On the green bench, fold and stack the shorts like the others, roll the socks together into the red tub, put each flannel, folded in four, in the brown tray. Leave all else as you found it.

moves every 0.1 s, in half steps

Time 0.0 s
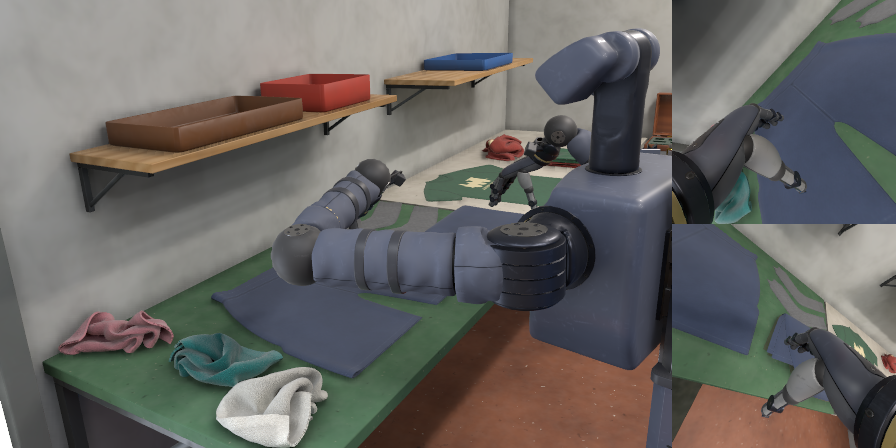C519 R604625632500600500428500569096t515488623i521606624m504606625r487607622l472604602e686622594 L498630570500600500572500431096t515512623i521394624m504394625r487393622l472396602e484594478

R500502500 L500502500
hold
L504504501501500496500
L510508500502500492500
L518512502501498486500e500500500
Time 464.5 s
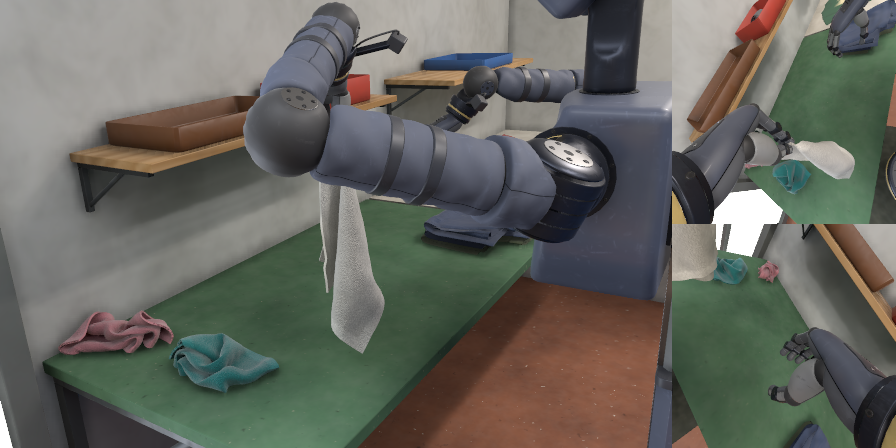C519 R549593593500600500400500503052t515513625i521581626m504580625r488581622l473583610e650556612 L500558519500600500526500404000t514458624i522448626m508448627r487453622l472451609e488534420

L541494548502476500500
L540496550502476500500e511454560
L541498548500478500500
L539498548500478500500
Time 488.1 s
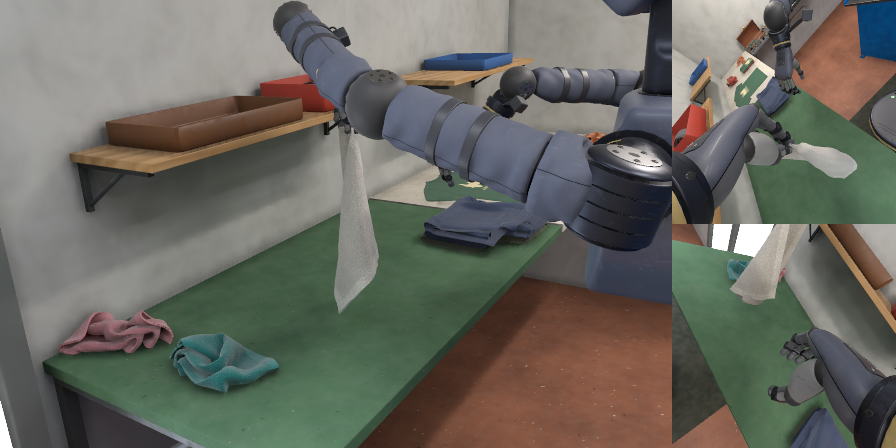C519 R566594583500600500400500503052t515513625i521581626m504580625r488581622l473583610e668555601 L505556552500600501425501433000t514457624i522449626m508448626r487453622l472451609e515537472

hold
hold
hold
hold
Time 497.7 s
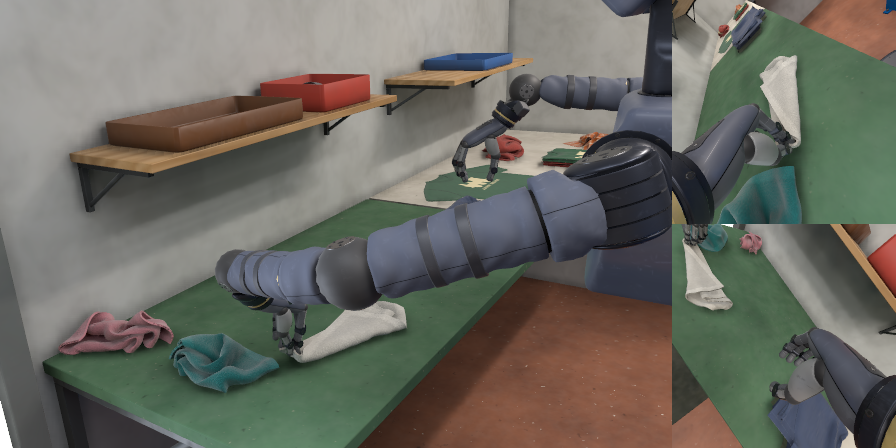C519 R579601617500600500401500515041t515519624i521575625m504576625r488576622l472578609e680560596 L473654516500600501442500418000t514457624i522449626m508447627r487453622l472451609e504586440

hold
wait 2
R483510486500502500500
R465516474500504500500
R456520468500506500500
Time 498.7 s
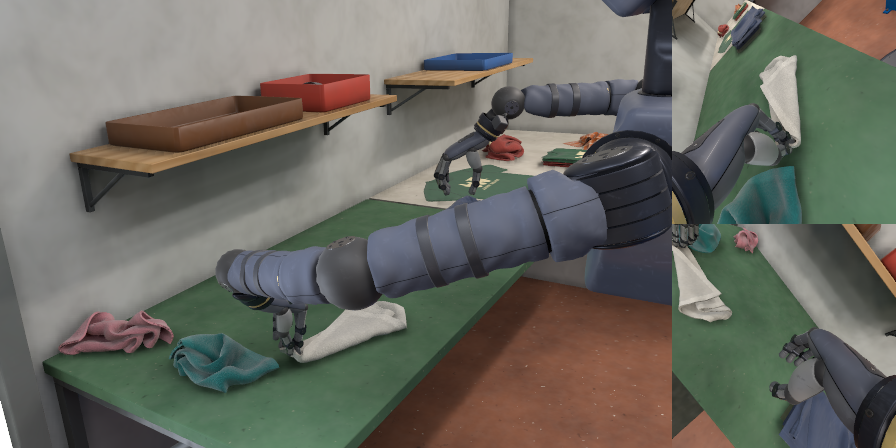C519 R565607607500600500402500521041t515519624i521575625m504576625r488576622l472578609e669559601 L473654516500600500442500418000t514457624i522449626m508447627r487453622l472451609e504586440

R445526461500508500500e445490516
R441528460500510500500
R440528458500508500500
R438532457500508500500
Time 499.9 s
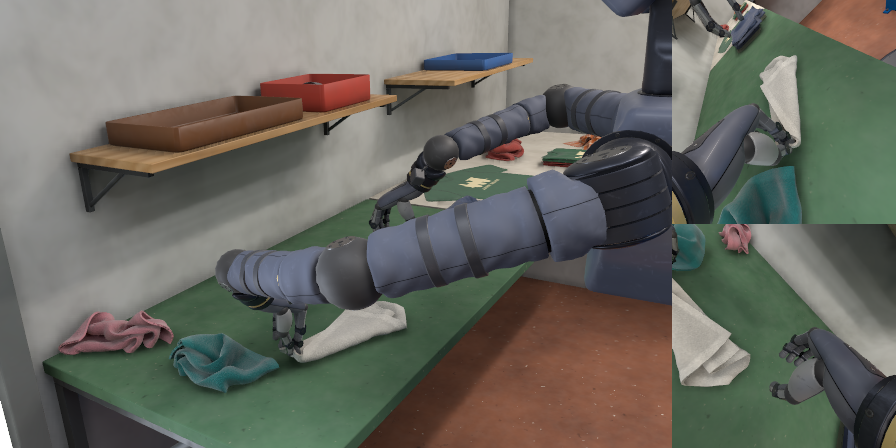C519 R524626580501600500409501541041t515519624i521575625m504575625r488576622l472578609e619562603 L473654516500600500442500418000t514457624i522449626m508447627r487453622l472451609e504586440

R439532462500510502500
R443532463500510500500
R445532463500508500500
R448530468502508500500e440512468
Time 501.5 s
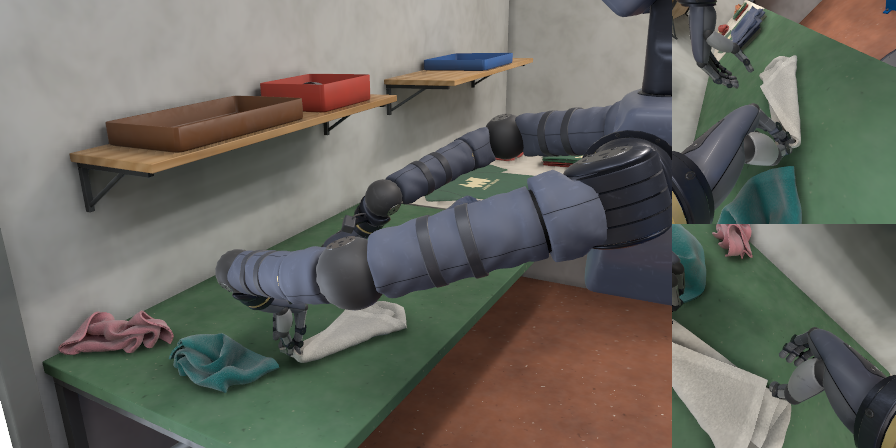C519 R496641562501600500416500555041t515519624i521575625m504575625r488576622l472578609e587573584 L473654516500600500442500418000t514457624i522449626m508447627r487453622l472451609e504586440

hold
hold
hold
R503512497497500495500i500499500m500499500l500499500
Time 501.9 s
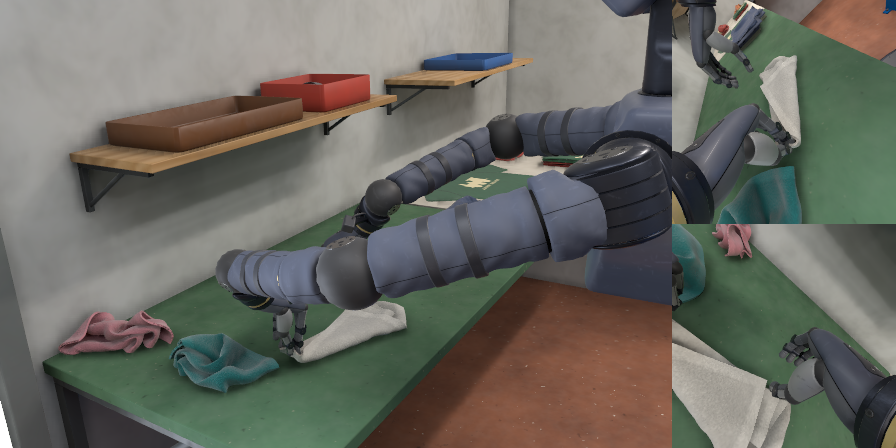C519 R496641563501600500416500555041t515519624i521575625m504575625r488576622l472578609e587573584 L473654516500600500442500418000t514457624i522449626m508447627r487453622l472451609e504586440

R505522495494498490500m500499500r500499500
R505530495491496486500
R505532497489496485500t500501500l500499500
R503536497489496483500i500499500m500499500r500499500
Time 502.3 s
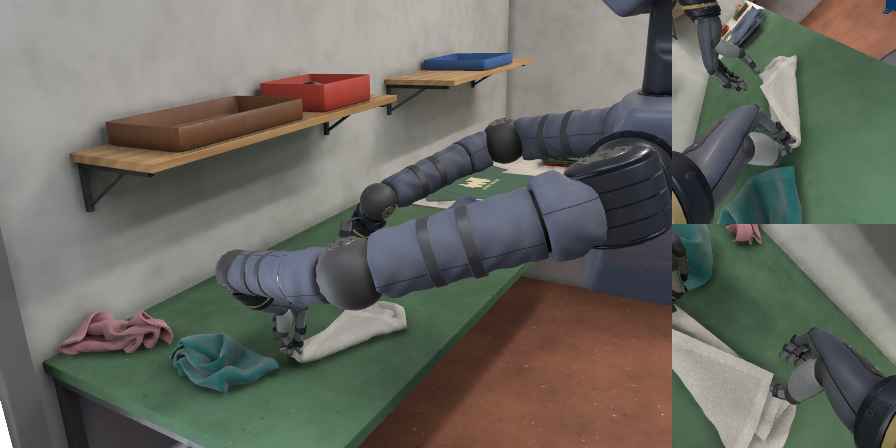C519 R497646561510599494416512553040t515519624i521574625m504575625r488575622l472577609e585575583 L473654516500600500442500418000t514457624i522449626m508447627r487453622l472451609e504586440

R501538496489496483500
R500538498491496486500
R500534500492498490500e490506488
R500532500495500493500
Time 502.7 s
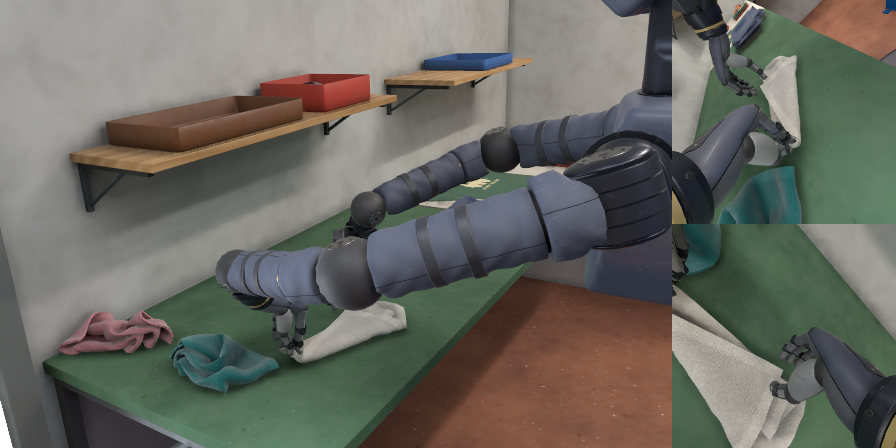C519 R498654561521597487416524549039t515520624i521574625m504574625r488574622l472577609e583579579 L473654516500600500442500418000t514457624i522449626m508447627r487453622l472451609e504586440

R500528502497500495500
hold
R500506500
hold
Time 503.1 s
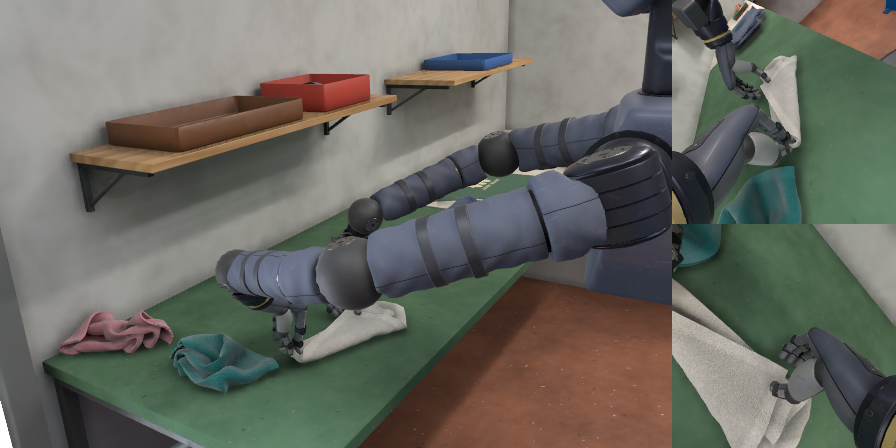C519 R498657561523596486417527549039t515520624i521574625m504574625r488574622l472577609e582581577 L473654516500600500442500418000t514457624i522449626m508447627r487453622l472451609e504586440

hold
R502504500497500493500t500503500i500498500m500499500r500494500l500493500
R502506500495500487500t501511498i500494499m500497499
R500506498495500487500t500502500i500498500m500498500l500495500
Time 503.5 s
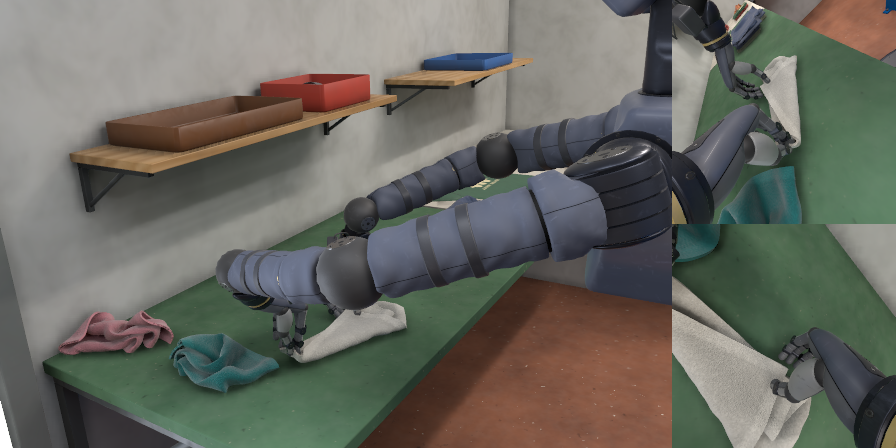C519 R499658561529594484419533548031t515525624i521570625m504572625r488569622l472571610e580581576 L473654516500600500442500418000t514457624i522449626m508447627r487453622l472451609e504586440

R503506497494500488500t501513497i500493498m500496499r500497500l500497500
R505504497494500490500t499499501i500498501m500498501
R505502497495498493500t499501501i500497501m500496501r500497500l500497500
R504500499500500500500t499499502i500498501m500496501
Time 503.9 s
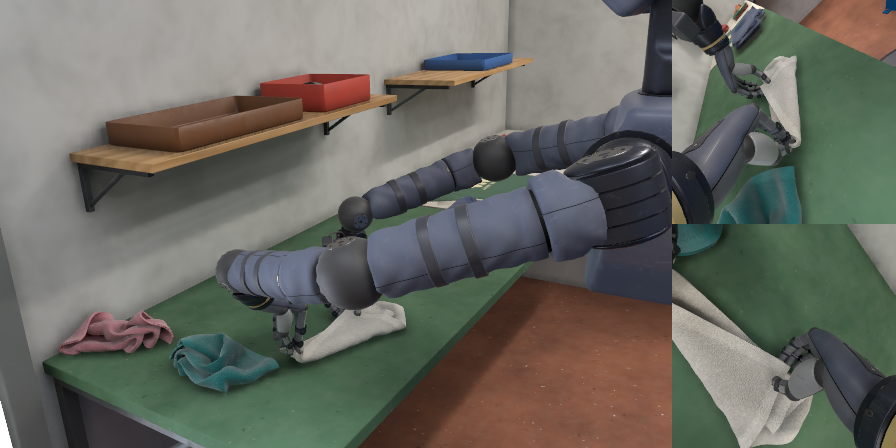C519 R500658560534592481421539546025t515527624i521567626m504569626r488566622l472568610e579582573 L473654516500600500442500418000t514457624i522449626m508447627r487453622l472451609e504586440

R504498499503500505500t500501500m500499500r500497500l500497500
R502498498503500505500t501512497i500493498m500496499r500495500l500495500
Rt500501500i500499500m500498500r499500500l500500499
Rt500499500m500499500r500499500l500499500
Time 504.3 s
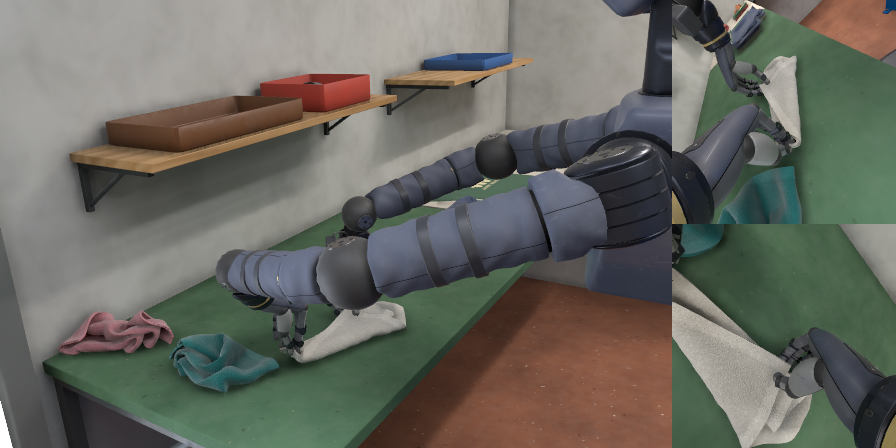C519 R500658560532593482420536547016t515533624i521563625m504565625r487563622l472565609e580581575 L473654516500600500442500418000t514457624i522449626m508447627r487453622l472451609e504586440

Rt500501500i500499500m500499500r500497500l500497500
Rt501508498i500495499m500498499r500495500
R500502500500500502500t501508498
R502500500504500509500t501507498i500496499m500498499l501498500
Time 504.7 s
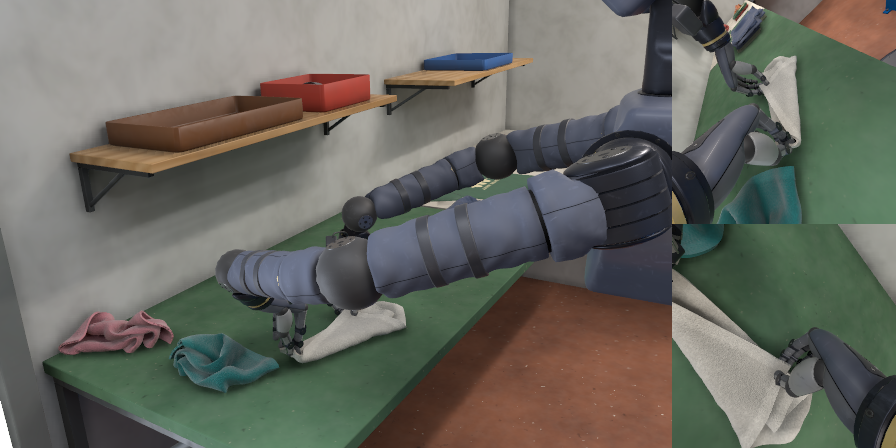C519 R500658560531594482419535547009t516537622i521559624m504563625r487559622l472561609e580581575 L473654516500600500442500418000t514457624i522449626m508447627r487453622l472451609e504586440

R504498499509500516500t500506498i500496499m500498499r500499500
R507496497512500521500t501510497i500494498m500496499
R507496497512500521500t501513495i500492497m500496499r500499500l500499500e521484527
R507498495514500521500t503525488i499486494m500493498r500499500
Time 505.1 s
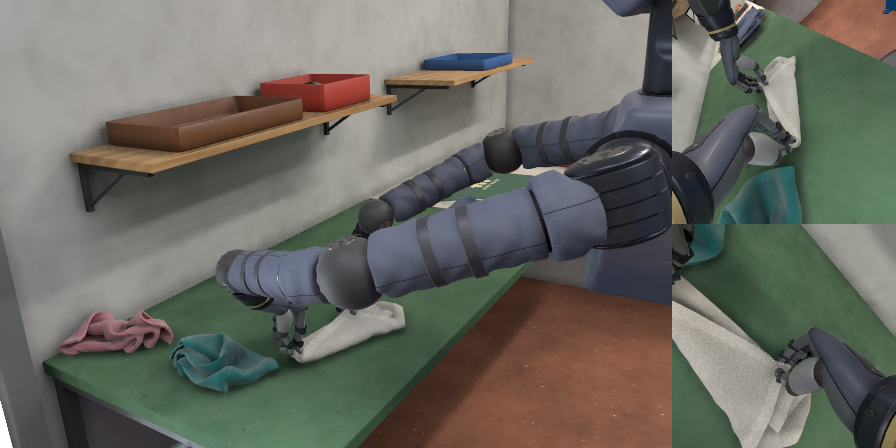C519 R501656560516598491415519550002t516541621i521558624m504559623r487558622l473560609e584580580 L473654516500600500442500418000t514457624i522449626m508447627r487453622l472451609e504586440

R508498494514500521500t504531483i499481492m500492497r500498500l500498500
R508498494510500519500t504532481i499479491m500492497
R507498495507500514500t505532480i499477490m500493497r500498500l500498500
R504500499504500509500m501492498r500498500l500498500
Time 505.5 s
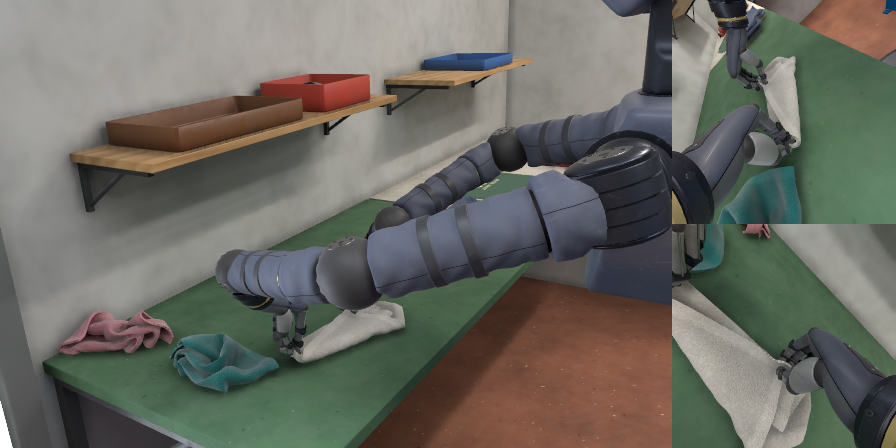C519 R502656559504600498414504551000t516544621i521560625m504556623r487556622l473558609e588580584 L473654516500600500442500418000t514457624i522449626m508447627r487453622l472451609e504586440

Rt505530482r500497500l500498500
R500502500t504528484i498477491l500498500
Rt504530483i497476490r500498500l500498500
Rt505532481i498474489m500492496r500498500l500498500
Rt506533480i499473488m500491496l500498500
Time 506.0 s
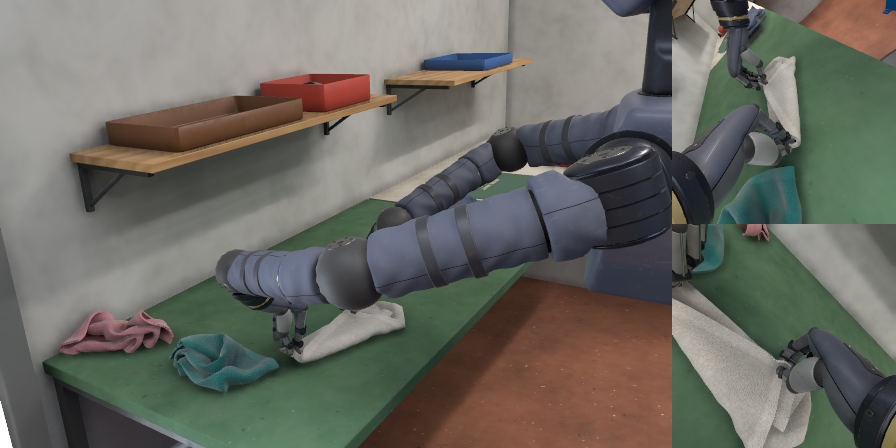C519 R502656559503600498414503551000t515545621i521560626m504555624r487553622l472555609e589580584 L473654516500600500442500418000t514457624i522449626m508447627r487453622l472451609e504586440

Rt505533479r500498500l500498500
Ri498472487m500490495
Rt506534478i498472487
Rl500499500
Rt506533479r500499500
Rm502489495
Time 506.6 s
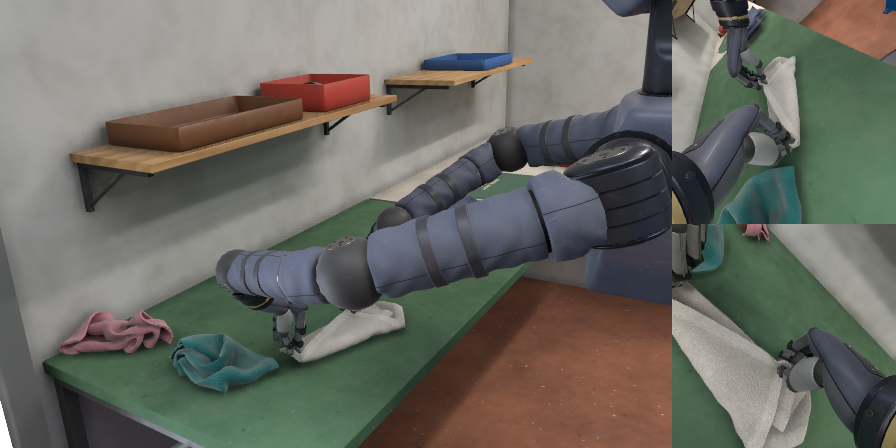C519 R502656559503600498414503551000t515547621i522559626m503555624r487551622l472553609e589580584 L473654516500600500442500418000t514457624i522449626m508447627r487453622l472451609e504586440

R500500500 L500500500
R500488500502498500500i497472487 L502490502500492500500
R502474500502494500500 L502478502500482500500e489476469
R504466501502494502500 L503470503500476500500
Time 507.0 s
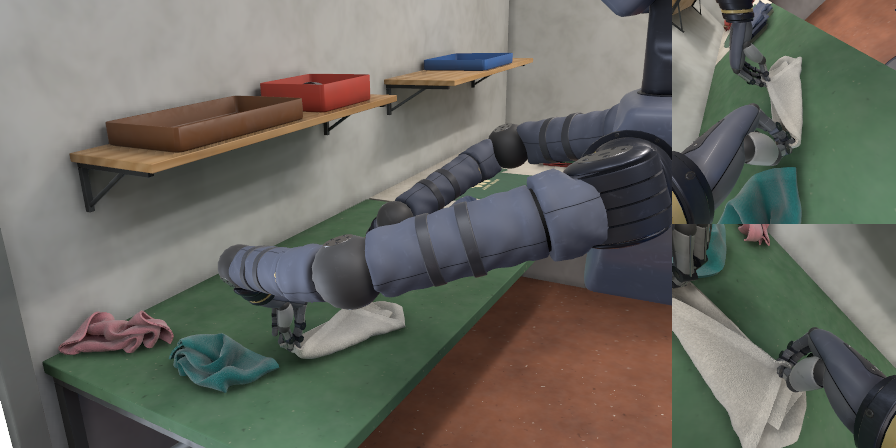C519 R502652559502600499413503548000t515547621i522558626m504555624r487550622l472553609e589578585 L473650516500600500449500414000t514457624i522449626m508447627r487453622l472451609e503584437

R504466501500494502500l500499500 L505468503500476500500
R506464501500494500500e507466514 L507466504500474500500
R506460501502494500500 L507464504500474500500
R508456502502492502500 L509460504500472500500
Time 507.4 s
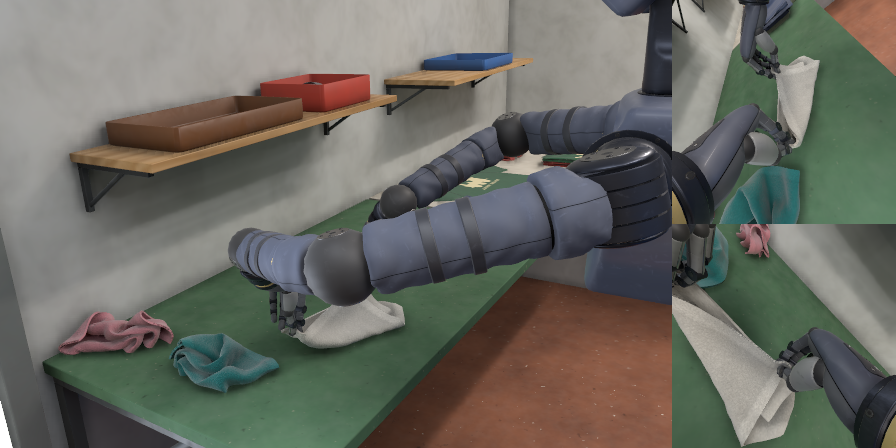C519 R503643559501600500410501544000t515547621i522558626m504555624r487550622l472552609e591573588 L475643517500600500466500406000t514457624i522449626m508447627r487453622l472451609e501579429

R510452502502492502500 L513456505500470500500
R511446505500492502500 L515450505500468500500
R514444503500492500500t506534478 L517446506500468500500e495448468
R520438504500494500500 L520440504500466500500e494438472
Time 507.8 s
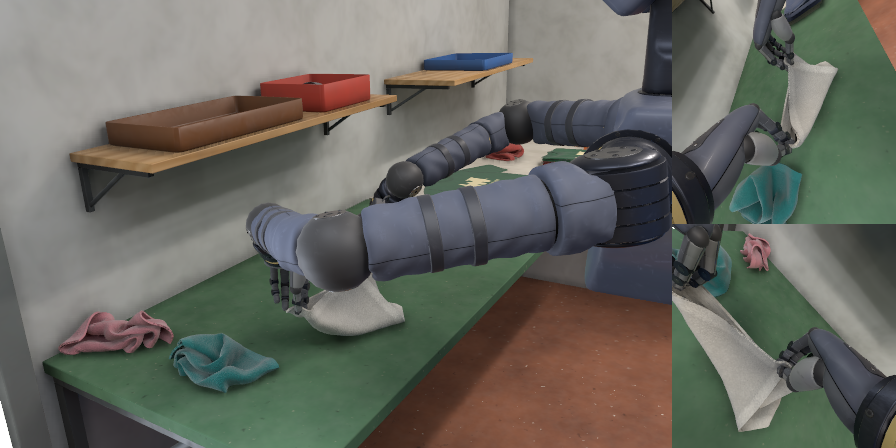C519 R505631560500600500408500539000t515547621i522559626m504555624r487550622l472552609e595567592 L478631518500600500489500401000t513457624i522449626m508447627r487453622l472451609e500571422

R526436504500496500500e526452520 L524436503500466500500
R532434505500496500500 L530432503500464498500
R536428506500496500500 L534428504500464498500
R540430505 L537430500500464500500
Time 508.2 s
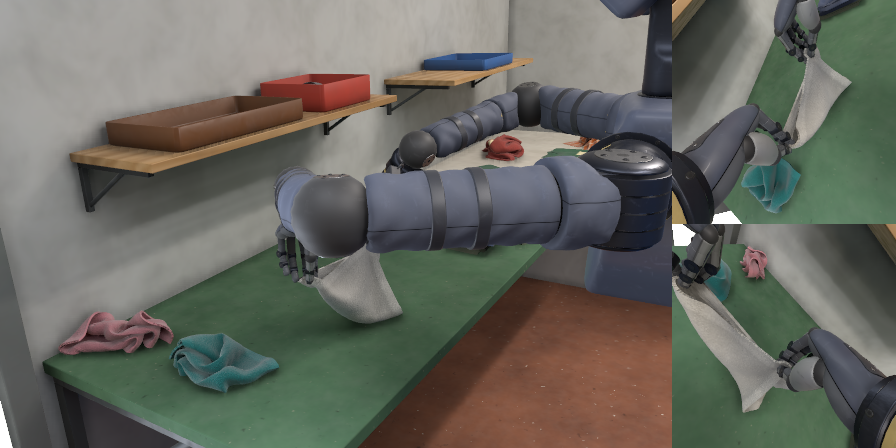C519 R512616561499600500407499537000t515547621i522559626m504555624r487550622l472552609e602559596 L484616519500600500515500401000t513457624i522450626m508447627r487453622l472451609e499558418

R540430505500496500500 L537430500498464500500
R536434502 L535432500498468500500i496526486
R535438500500498498500e529458508 L533436497500470500500
R533442499500498498500e527458506 L530440494500472498500
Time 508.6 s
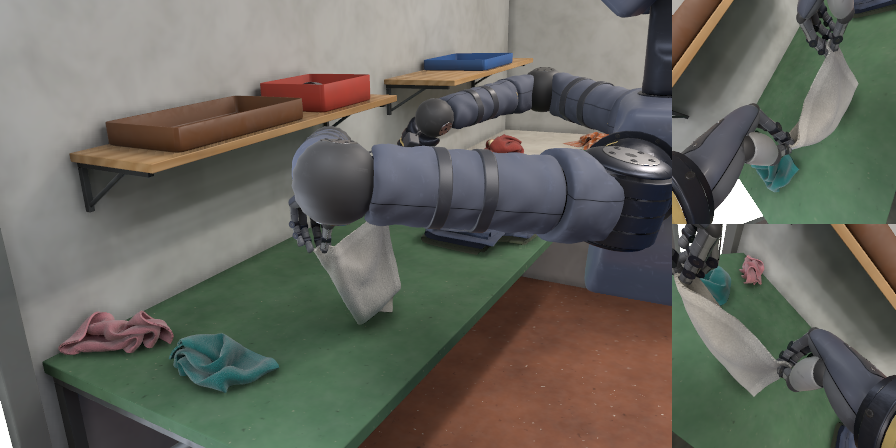C519 R519603561500600501406499535000t515547621i521559626m504555624r487550622l472552609e609552599 L491603519499600500535500406000t513457624i522450626m508447627r487453622l472451609e501548415

R531444497 L530444494500476498500
R530448496 L530450496498478500500
R528450496498498500500 L528450496498480500500
R527454498 L526454495500480500500
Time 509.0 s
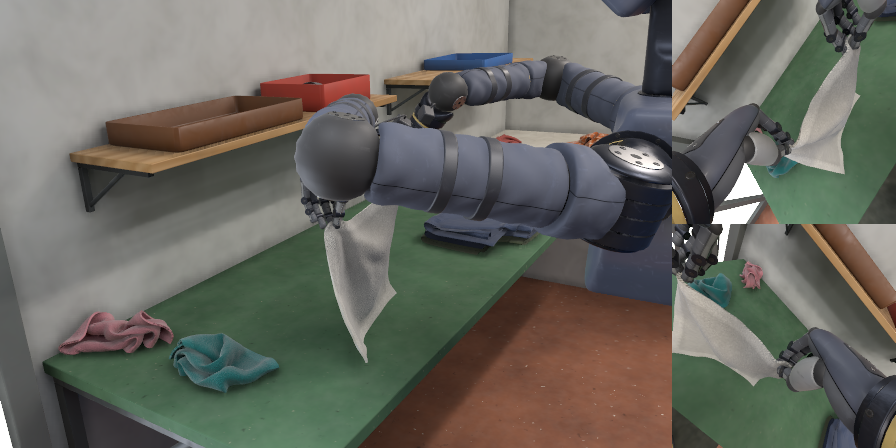C519 R526590561499600500406500534000t515547621i521559626m504555624r487550622l472552609e615546600 L497590517500600500552500414000t512457624i522450626m508447627r487453622l472451609e502541416

R526458495 L526456494500482500500
R524458495 L526458494500482500500e510462502
R522462495500498498500 L522462493500484500500e511462505
R515478497 L513480495498490500500
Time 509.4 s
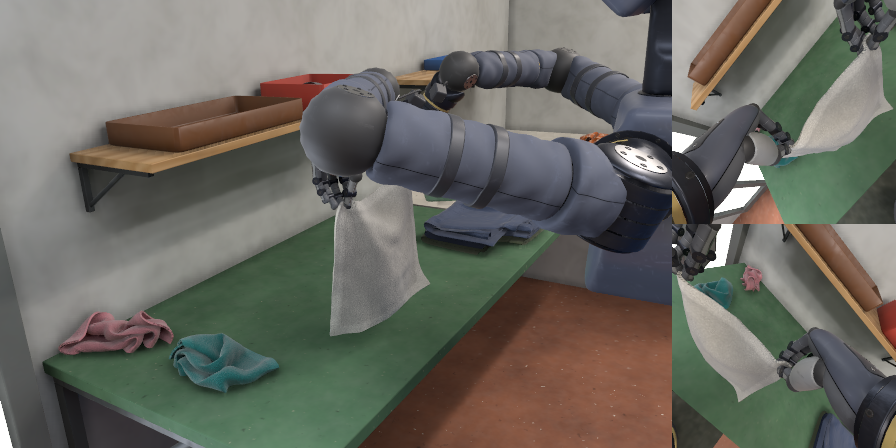C519 R531581560500600500406500533000t515547621i521559626m504555624r487550622l472552609e619542601 L502581516500600500562500421000t512457624i522450625m508447627r487453622l472451609e504535416

L504494499
R500502500 L500502502
hold
hold
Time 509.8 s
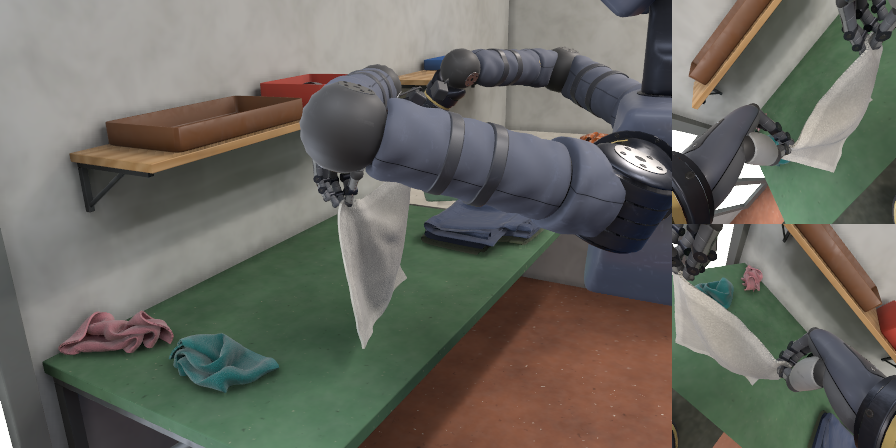C519 R532581560500600500406500533000t515547621i521559626m504555624r487550622l472552609e619542601 L503581516500600499562499422000t512457624i522450625m508447627r487453622l472451609e504534417

hold
hold
hold
hold
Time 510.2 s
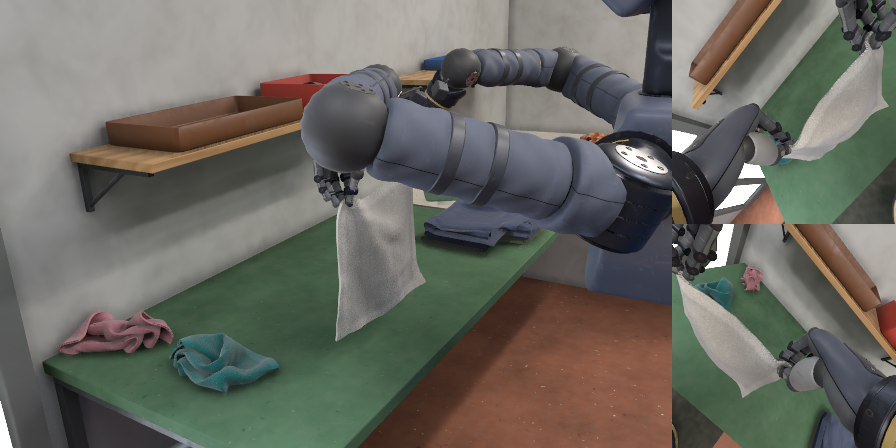C519 R532581560500600500406500533000t515547621i521559626m504555624r487550622l472552609e619542601 L503581516500600499562499422000t512457624i522450625m508447627r487453622l472451609e504534417

hold
hold
hold
hold
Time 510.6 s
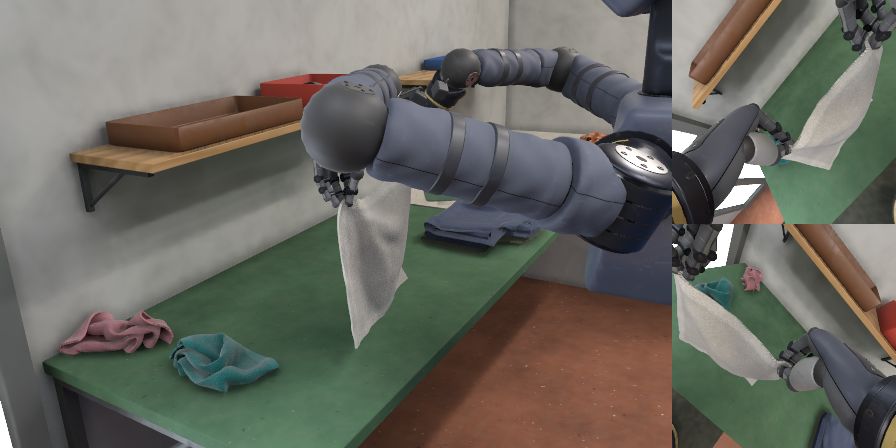C519 R532581560500600500406500533000t515547621i521559626m504555624r487550622l472552609e619542601 L503581516500600499562499422000t512457624i522450625m508447627r487453622l472451609e504534417

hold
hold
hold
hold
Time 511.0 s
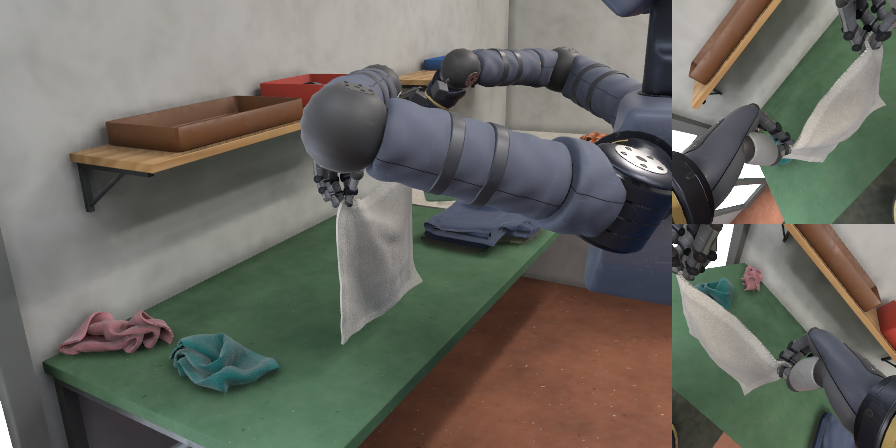C519 R532581560500600500406500533000t515547621i521559626m504555624r487550622l472552609e619542601 L503581516500600499562499422000t512457624i522450625m508447627r487453622l472451609e504534417

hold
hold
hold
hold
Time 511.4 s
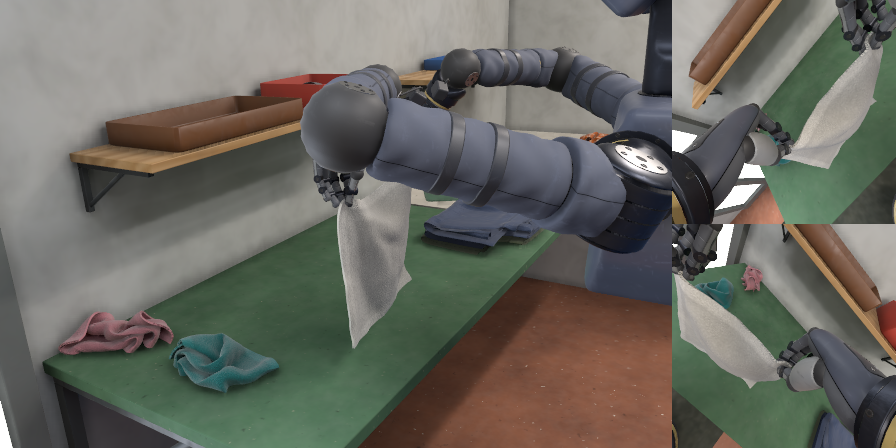C519 R532581560500600500406500533000t515547621i521559626m504555624r487550622l472552609e619542601 L503581516500600499562499422000t512457624i522450625m508447627r487453622l472451609e504534417

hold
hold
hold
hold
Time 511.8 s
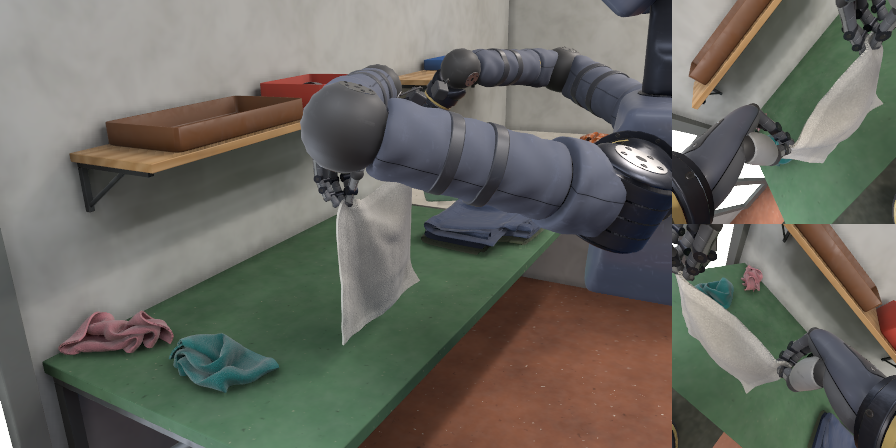C519 R532581560500600500406500533000t515547621i521559626m504555624r487550622l472552609e619542601 L503581516500600499562499422000t512457624i522450625m508447627r487453622l472451609e504534417

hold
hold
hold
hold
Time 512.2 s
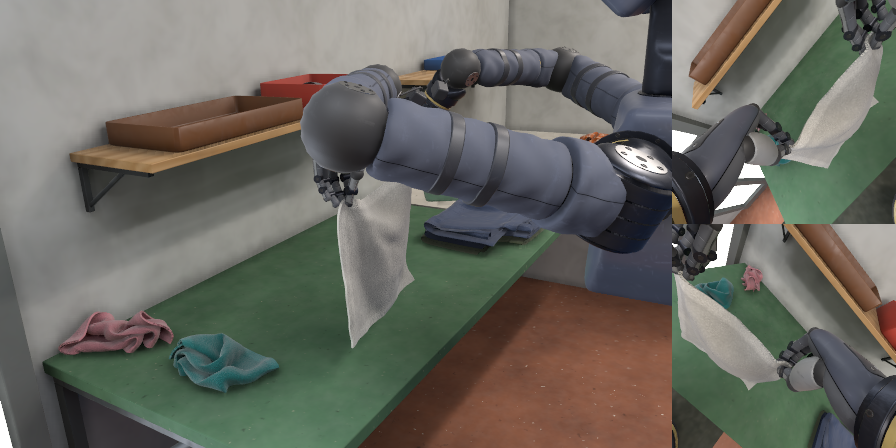C519 R532581560500600500406500533000t515547621i521559626m504555624r487550622l472552609e619542601 L503581516500600499562499422000t512457624i522450625m508447627r487453622l472451609e504534417

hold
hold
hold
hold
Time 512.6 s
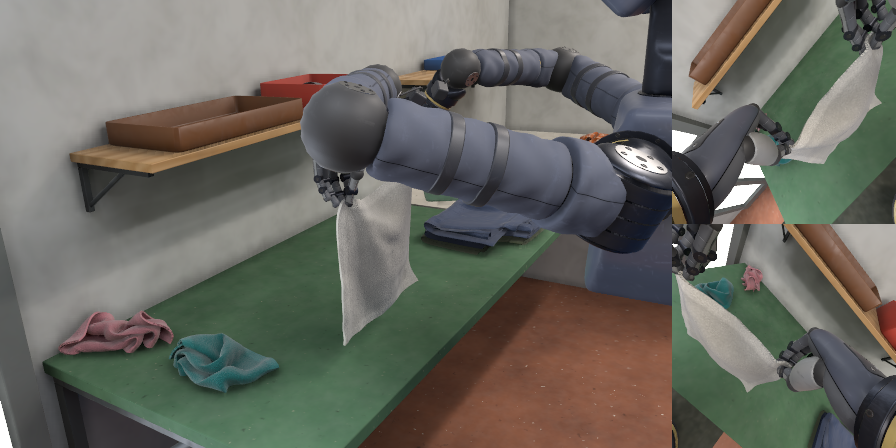C519 R532581560500600500406500533000t515547621i521559626m504555624r487550622l472552609e619542601 L503581516500600499562499422000t512457624i522450625m508447627r487453622l472451609e504534417

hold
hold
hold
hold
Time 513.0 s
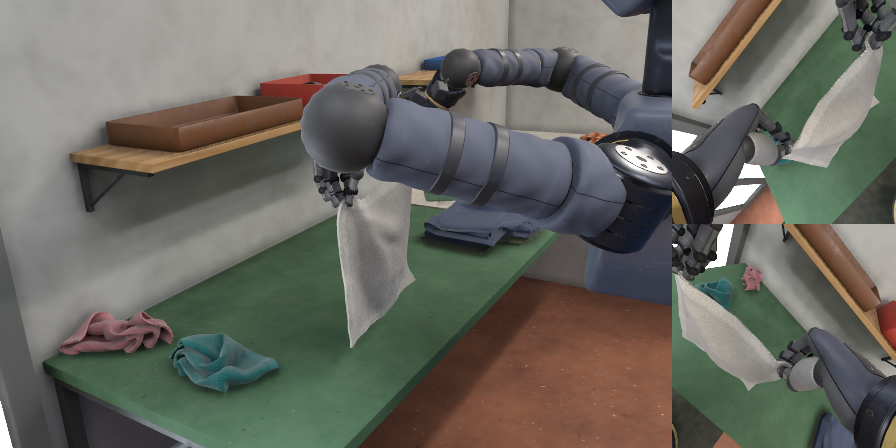C519 R532581560500600500406500533000t515547621i521559626m504555624r487550622l472552609e619542601 L503581516500600499562499422000t512457624i522450625m508447627r487453622l472451609e504534417

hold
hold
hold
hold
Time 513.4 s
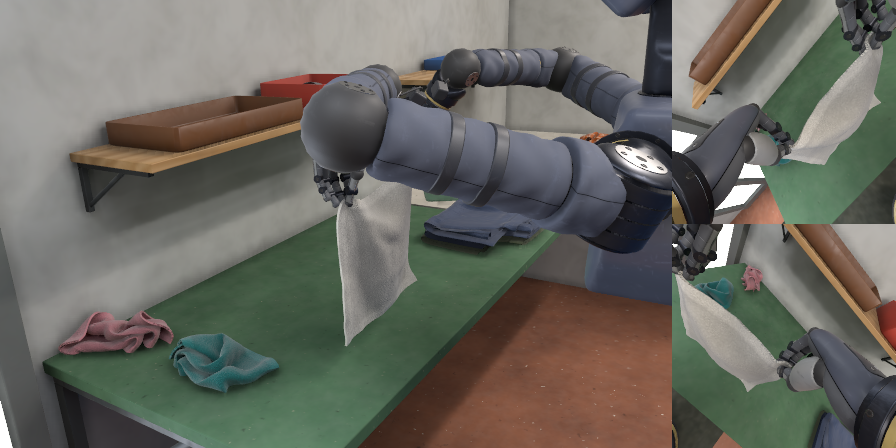C519 R532581560500600500406500533000t515547621i521559626m504555624r487550622l472552609e619542601 L503581516500600499562499422000t512457624i522450625m508447627r487453622l472451609e504534417

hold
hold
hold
R502504500500502500500 L500504498500498500500
